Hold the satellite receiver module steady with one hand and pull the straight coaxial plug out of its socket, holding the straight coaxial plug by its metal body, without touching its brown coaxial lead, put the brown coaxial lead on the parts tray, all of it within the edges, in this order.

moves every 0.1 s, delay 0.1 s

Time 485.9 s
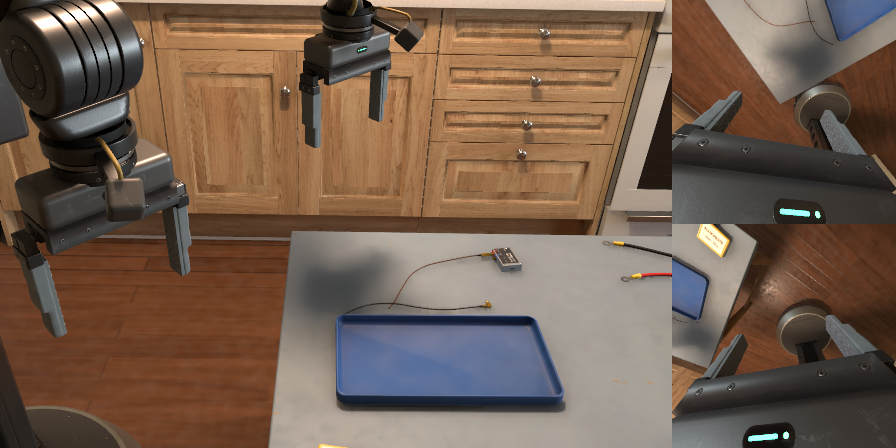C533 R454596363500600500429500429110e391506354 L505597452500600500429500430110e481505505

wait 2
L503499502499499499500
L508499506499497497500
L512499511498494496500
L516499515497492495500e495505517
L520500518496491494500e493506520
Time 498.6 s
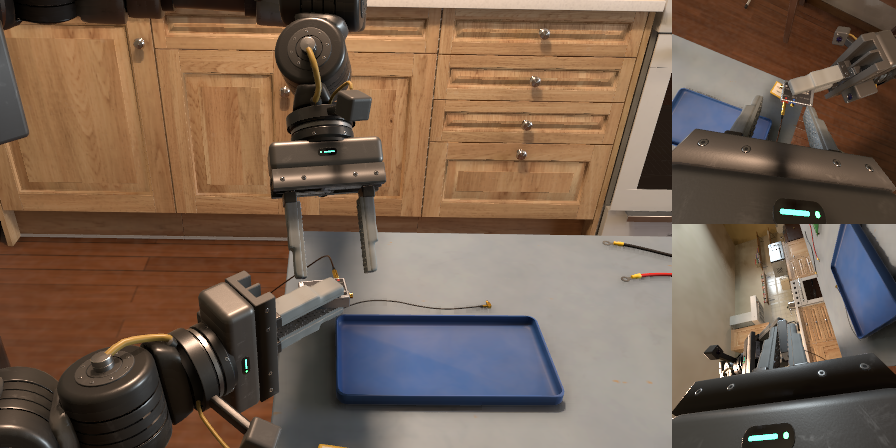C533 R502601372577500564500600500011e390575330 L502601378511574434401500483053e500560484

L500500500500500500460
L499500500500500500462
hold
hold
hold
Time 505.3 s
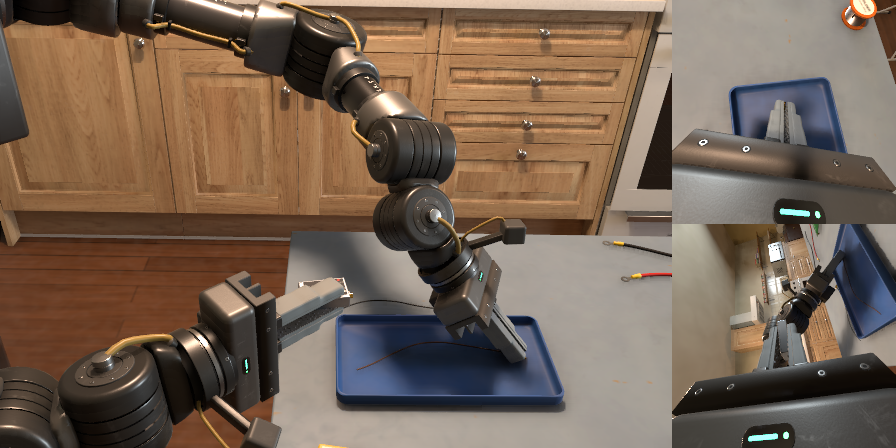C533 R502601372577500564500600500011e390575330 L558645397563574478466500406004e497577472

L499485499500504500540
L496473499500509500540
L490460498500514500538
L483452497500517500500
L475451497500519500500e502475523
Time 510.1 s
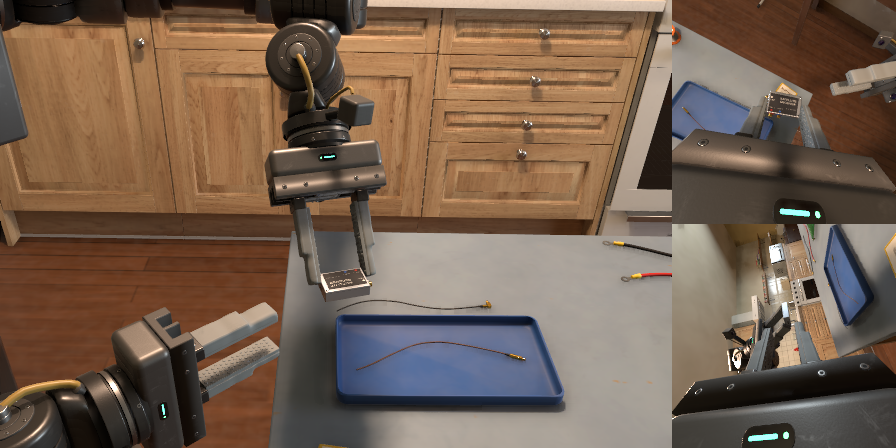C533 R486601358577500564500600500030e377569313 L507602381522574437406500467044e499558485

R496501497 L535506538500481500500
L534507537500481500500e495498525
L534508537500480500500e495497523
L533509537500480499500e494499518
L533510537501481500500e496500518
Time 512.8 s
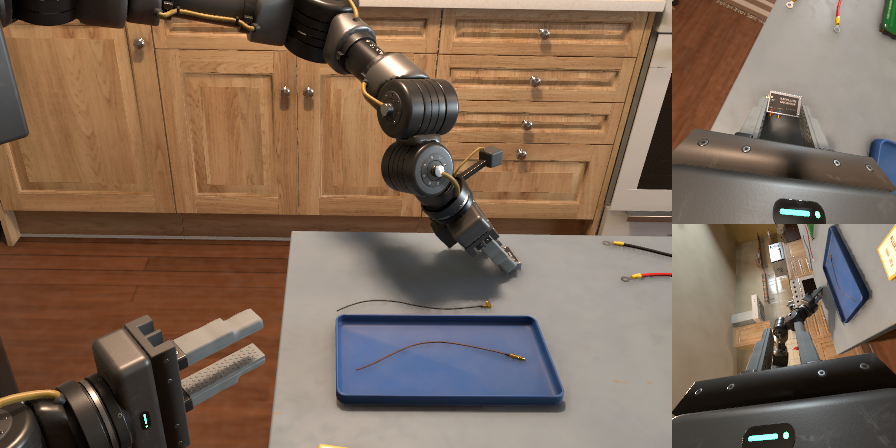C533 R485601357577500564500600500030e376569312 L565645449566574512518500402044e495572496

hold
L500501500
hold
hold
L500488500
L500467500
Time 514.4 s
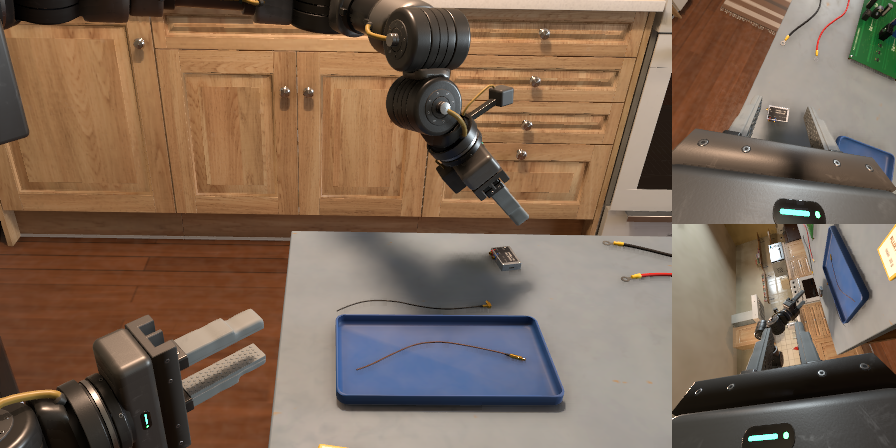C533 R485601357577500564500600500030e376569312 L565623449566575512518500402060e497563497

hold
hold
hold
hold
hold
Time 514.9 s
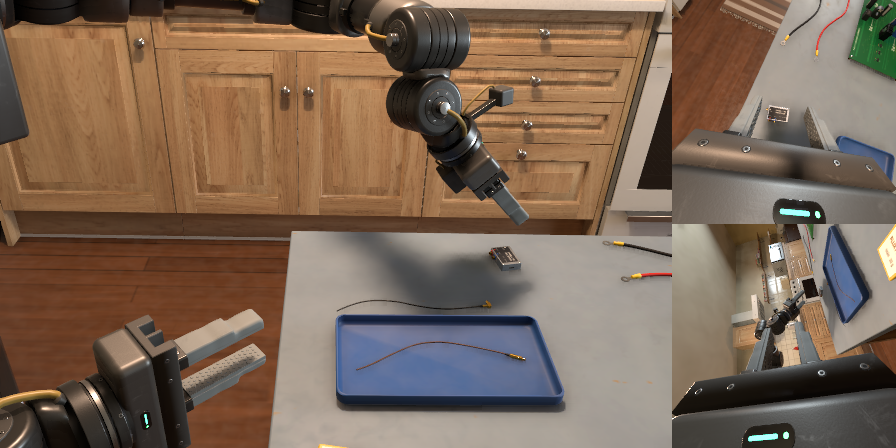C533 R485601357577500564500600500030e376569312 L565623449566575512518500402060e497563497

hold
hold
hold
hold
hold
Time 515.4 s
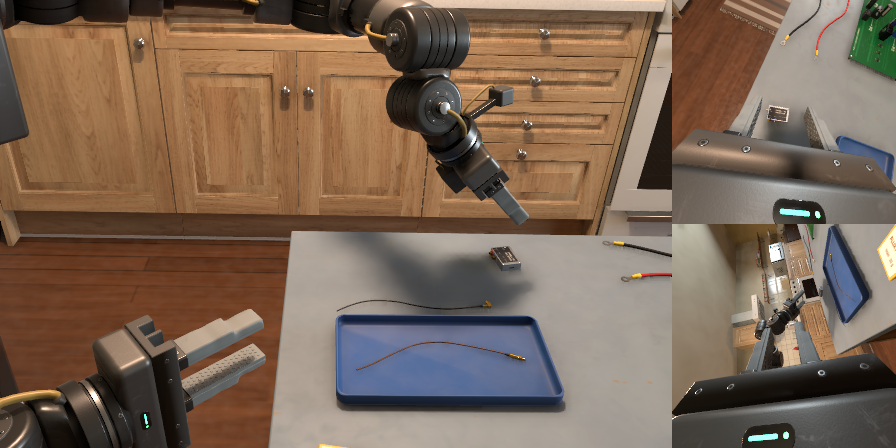C533 R485601357577500564500600500030e376569312 L565623449566575512518500402060e497563497

done
